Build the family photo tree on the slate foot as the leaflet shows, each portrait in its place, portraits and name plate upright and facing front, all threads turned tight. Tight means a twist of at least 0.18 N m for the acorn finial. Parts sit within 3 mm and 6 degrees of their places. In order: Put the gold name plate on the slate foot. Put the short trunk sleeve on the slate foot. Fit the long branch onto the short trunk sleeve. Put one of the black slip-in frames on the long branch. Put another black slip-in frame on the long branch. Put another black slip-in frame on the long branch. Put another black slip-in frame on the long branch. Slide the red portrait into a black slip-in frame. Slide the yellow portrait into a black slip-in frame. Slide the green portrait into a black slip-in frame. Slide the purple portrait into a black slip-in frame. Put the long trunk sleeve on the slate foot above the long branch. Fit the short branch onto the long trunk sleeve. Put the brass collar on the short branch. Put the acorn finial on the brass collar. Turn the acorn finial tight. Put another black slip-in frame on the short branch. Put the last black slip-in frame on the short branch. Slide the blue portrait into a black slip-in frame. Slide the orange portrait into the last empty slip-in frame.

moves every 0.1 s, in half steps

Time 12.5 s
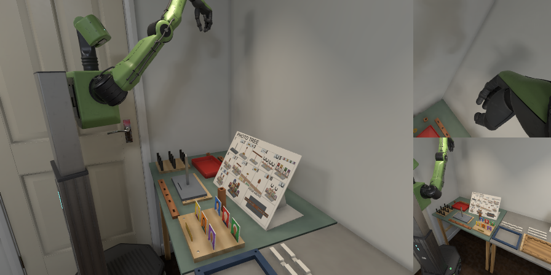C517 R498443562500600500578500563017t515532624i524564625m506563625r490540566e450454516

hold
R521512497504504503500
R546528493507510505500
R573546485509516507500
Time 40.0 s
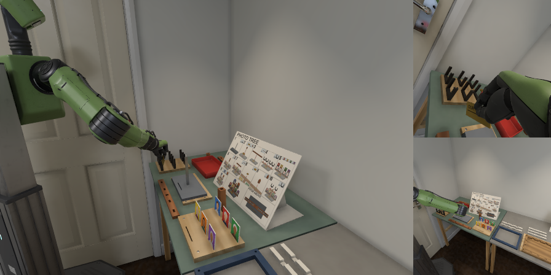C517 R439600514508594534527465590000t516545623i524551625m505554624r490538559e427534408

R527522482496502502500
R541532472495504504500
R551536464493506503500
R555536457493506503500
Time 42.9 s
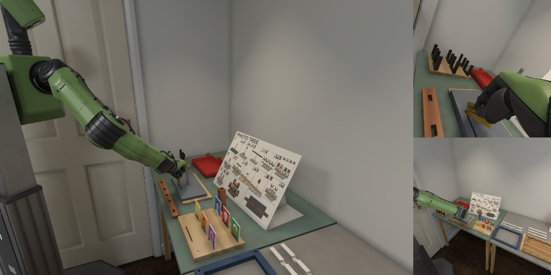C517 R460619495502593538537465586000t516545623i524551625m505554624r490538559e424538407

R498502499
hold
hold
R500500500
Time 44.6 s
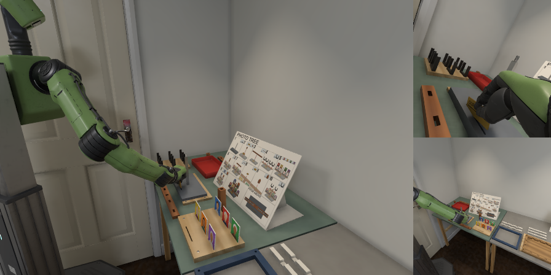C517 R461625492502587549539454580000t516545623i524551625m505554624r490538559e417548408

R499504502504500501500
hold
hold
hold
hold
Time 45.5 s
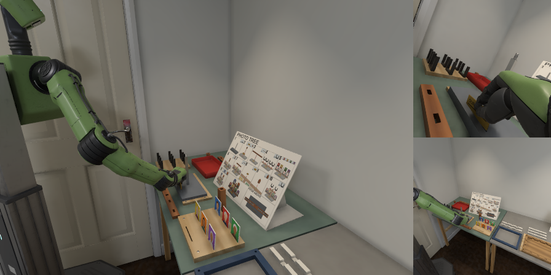C517 R462627492503585552539451578000t516545623i524551625m505554624r490538559e416550409

R501510498502502497500
R499510497m500497499
R500506500499500497500
hold
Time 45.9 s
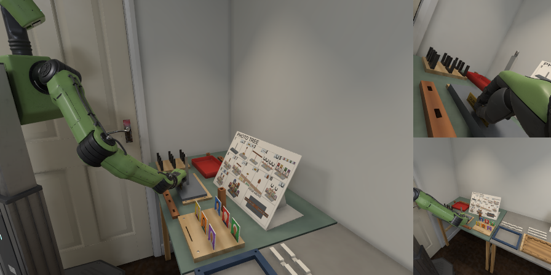C517 R462628492505585553538450577000t516545623i524551625m505554624r490538559e414552410

hold
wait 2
Rt498493502i500503501m501503500
hold
Ri500503501m501503500
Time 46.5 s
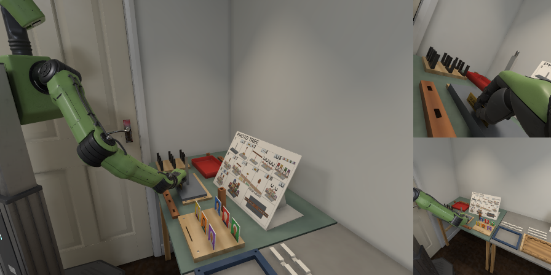C517 R462628492505585553538450577000t515540624i523552626m506557625r490538559e414552410

Rt499496501i499503501m500503500
Rt500499500m500503500
Rt500498500i499503501m499503500
Ri499503501m499503500
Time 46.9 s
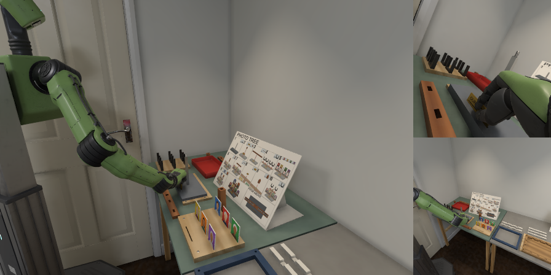C517 R462628492505585553538450578004t514538624i522554626m506561625r490538559e414552410

R500500500m499503500
Rt501499500m500503500
Ri499503500m500500499
Rt501500500
Rt500501500i499503501m501498500
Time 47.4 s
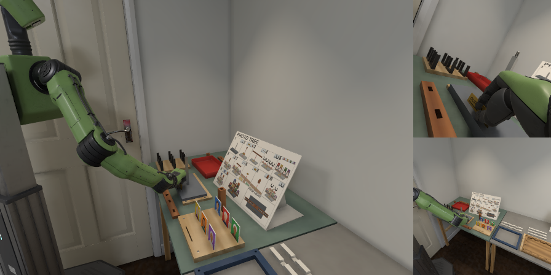C517 R462628492505585553538450578007t515537624i521554626m505563624r490538559e414552410

R503500499t499501500m501498500
R503494499501500503500m501496500
R503488499501498506500
R504480501500498507500m500495499
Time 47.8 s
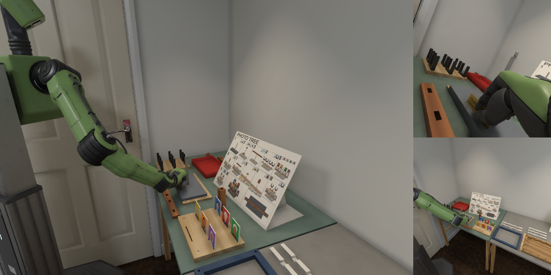C517 R462627492503585553538450578005t514538624i520553626m506562625r490538559e415551409

R503474499501496510500m500495498
R501466498502494516500m500496498
R498462499502494518500m499499498
R498474499m499502499
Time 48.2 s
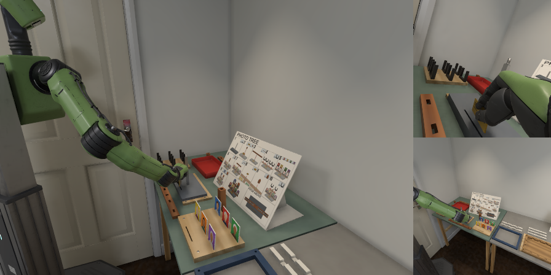C517 R462620492492584553541454579004t514538624i520555627m506560624r490538559e420544408

R500490500502498504500m499503500
Ri499502500m500504501
R500502500500500500500m499501501
Rm499500501
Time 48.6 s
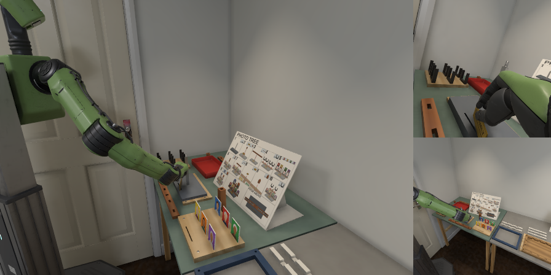C517 R462619492490584554541454579007t514538624i520558627m505563624r490538559e421543408

Rm499499501
R497498501499500502500t501494500i504503499m502499501r500501506
R492496502499500509500t501491500i504510499m502502500
R486492500497502515500i503507499
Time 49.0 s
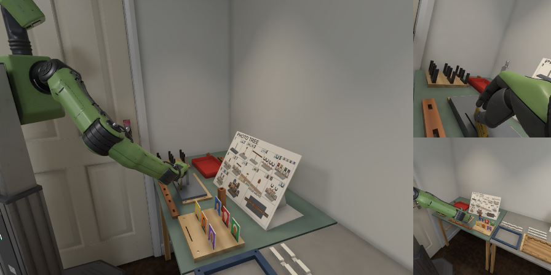C517 R461619492489584554541455579011t514535624i522559626m505562625r490538562e422542408

R482490502494506523500i501503499r500502503
R481490504492510526500
R485496504487514523500
R494498506482518519500
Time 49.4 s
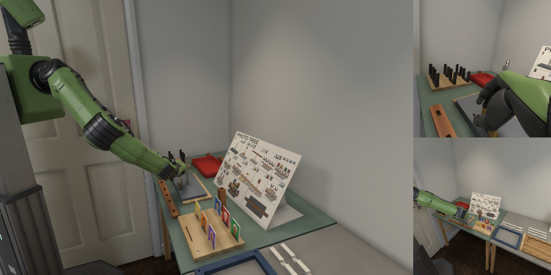C517 R457617492478584550554468578020t515529624i523564625m506564625r490540566e424537406

R498500506480520516500
R501502506481522511500
R502502504480524508500
R502500501481524507500
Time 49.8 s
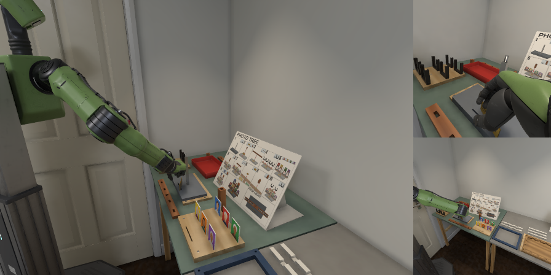C517 R457618493478588541569485571020t515529624i523564625m506564625r490540566e427532406

R501498498482526505500
R502496497482526502500
R501494496483526501500
R498492492483528501500
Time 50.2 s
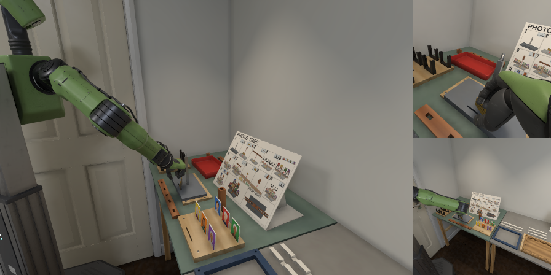C517 R457617492483593533582495557020t515529624i523564625m506564625r490540566e430528407

R499488490486530500500
R501488488487530498500
R503486488489530498500
R504486486492530497500
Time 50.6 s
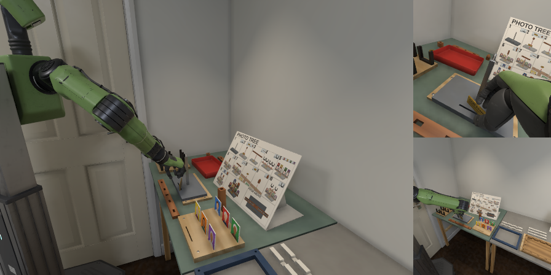C517 R458615489490596527592499538020t515529624i523564625m506564625r490540566e432525408

R506486487495532497500
R508486488498532496500
R512492493502530497500
R515498496507530500500
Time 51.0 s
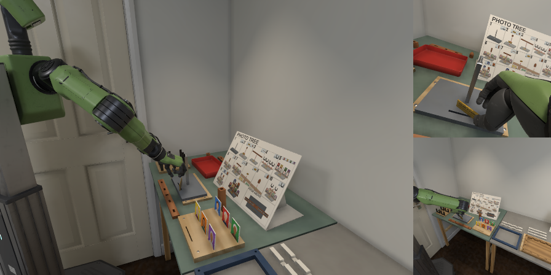C517 R460612487499596528599497516020t515529624i523564625m506564625r490540566e431526407

R516504498509528501500
R513506502509522501500
R509504504507516500500
R507502504504512501500
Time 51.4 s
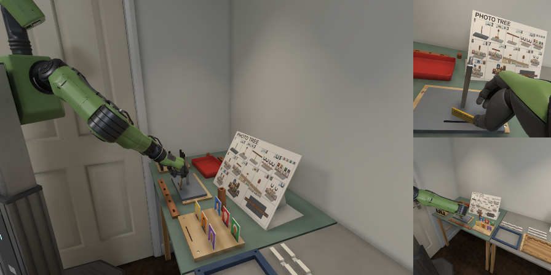C517 R463613487503594533600497499020t515529624i523564625m506564625r490540566e427533407

hold
hold
R500500500500500500500
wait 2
R503518499502500501500
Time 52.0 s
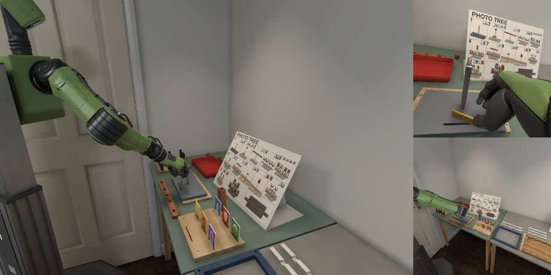C517 R464613487504594534600497496020t515529624i523564625m506564625r490540566e426534407

R503538499502498504500
R502546501
R500544500499498502500
R499534502499500502500
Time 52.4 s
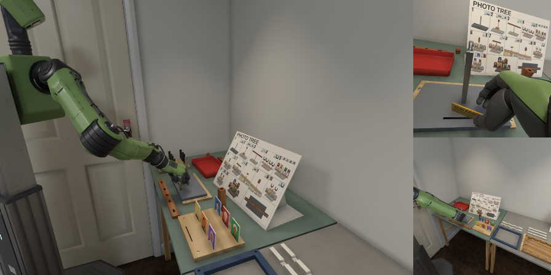C517 R464622487502594535600499497020t515529624i523564625m506564625r490540566e419544407

R499522502
R499510502500500500500
hold
hold
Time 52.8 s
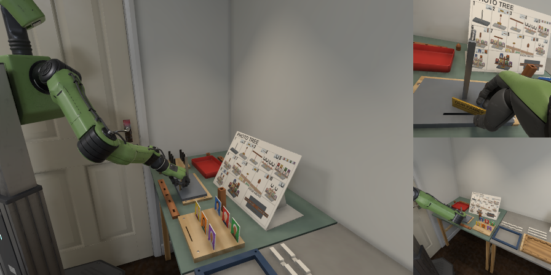C517 R464625487501594535600500497020t515529624i523564625m506564625r490540566e417548408

Rt500504500i500496500m500497500
Rt500505500m500496500
Ri500495500m500496500
Rt500504500i500495500m500496500
